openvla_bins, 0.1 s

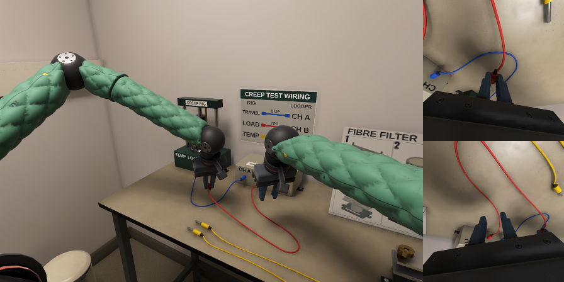R 174 166 738, -2 78 63, -98 11 -17, 31. L -9 158 874, -4 78 63, -97 11 -19, 13. Base. Camera 1388, -4 -94 -33

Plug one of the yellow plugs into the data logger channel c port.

106 133 125 128 119 124 71 115 124 145 129 147 135 0 128 128 128
